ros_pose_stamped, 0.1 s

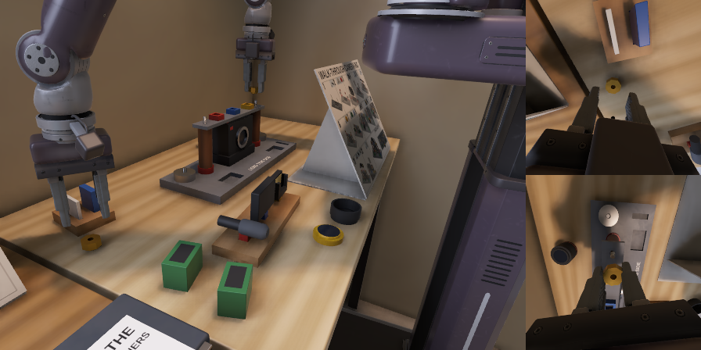R 440 -119 191, 0 0 -100, -99 -16 0, 27. L 490 414 65, 0 0 -100, -59 -81 0, 42. Base. Camera 86 725 331, 32 -86 -40, -93 -37 5
right_pose: {position: {x: 0.4402, y: -0.1191, z: 0.1909}, orientation: {x: 0.761, y: -0.648, z: 0.001, w: 0.000}}
right_gripper: {position: 0.0268}
left_pose: {position: {x: 0.4898, y: 0.4138, z: 0.0653}, orientation: {x: 0.951, y: -0.310, z: 0.002, w: 0.000}}
left_gripper: {position: 0.0422}
base: {forward: 0.0000, left: 0.0000, turn_left: 0.000}

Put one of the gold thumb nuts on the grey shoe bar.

right_pose: {position: {x: 0.4398, y: -0.1208, z: 0.1901}, orientation: {x: 0.766, y: -0.642, z: 0.003, w: 0.001}}
right_gripper: {position: 0.0000}
left_pose: {position: {x: 0.4897, y: 0.4143, z: 0.0651}, orientation: {x: 0.951, y: -0.310, z: 0.002, w: 0.001}}
base: {forward: 0.0001, left: -0.0001, turn_left: 0.000}
